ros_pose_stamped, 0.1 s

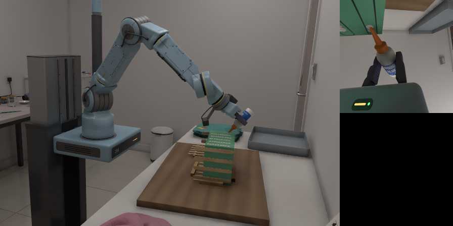R 701 -74 194, 64 40 -65, -53 85 0, 32. Base. Camera 824 -1197 451, -32 92 -22, 94 34 4
pose: {position: {x: 0.7013, y: -0.0737, z: 0.1941}, orientation: {x: -0.248, y: 0.874, z: 0.116, w: 0.402}}
gripper: {position: 0.0319}
base: {forward: 0.0000, left: 0.0000, turn_left: 0.000}

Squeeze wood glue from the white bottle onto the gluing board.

pose: {position: {x: 0.6817, y: -0.0758, z: 0.1951}, orientation: {x: -0.249, y: 0.874, z: 0.116, w: 0.402}}
gripper: {position: 0.0301}
base: {forward: 0.0000, left: 0.0002, turn_left: 0.000}
